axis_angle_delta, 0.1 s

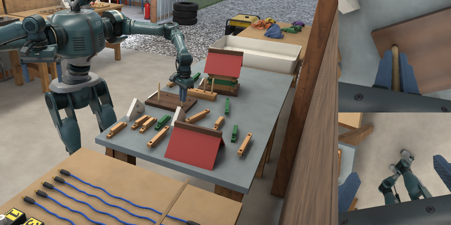R 366 -365 280, 1 0 -100, -66 -75 -1, 110. L 551 248 69, 0 1 -100, -98 22 0, 9. Base. Camera 1475 -838 736, -60 65 -47, 72 70 4

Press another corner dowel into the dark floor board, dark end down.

right position: 0.1 0.0 0.0
left position: -0.1 0.1 -0.9; rotation: 0.34 0.94 -0.05 0.3; gripper: 0.0
